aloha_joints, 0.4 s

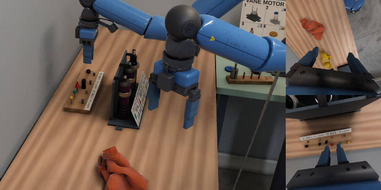R joints 60 34 74 0 -109 -6, 351 -692 172, 0 0 -100, 81 59 0, 24. L joints -32 61 52 0 -113 32, 626 -121 326, 0 0 -100, 0 100 0, 94. Torso joints 743. Base. Camera 1371 385 881, -68 -54 -50, -66 75 8
[-0.553, 1.058, 0.910, 0.000, -1.968, 0.553, 1.00, 1.053, 0.599, 1.299, -0.001, -1.896, -0.112, 0.25, 0.743, 0.000, 0.000, 0.000]

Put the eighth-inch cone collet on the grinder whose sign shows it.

[-0.553, 1.058, 0.909, 0.000, -1.967, 0.554, 1.00, 1.061, 0.590, 1.195, -0.001, -1.783, -0.120, 0.25, 0.743, 0.000, 0.000, 0.000]
